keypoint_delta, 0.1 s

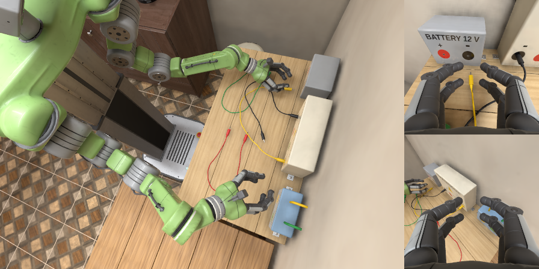R 30 695 44, 74 58 34, 42 0 -91, 31, tips 18 -24 147, 18 24 146, -18 24 146, -18 -24 146. L 164 929 488, 84 47 -26, -30 0 -95, 30, tips 18 23 146, 18 -23 146, -18 -24 147, -18 24 147. Base. Camera 1847, -19 94 28, 98 20 0

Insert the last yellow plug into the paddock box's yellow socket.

R500500500498500504502500496t500499500i500500500m500500500r500500500 L507517494508499514500500499t500496500i500504500m500504500r500496500 B500500500
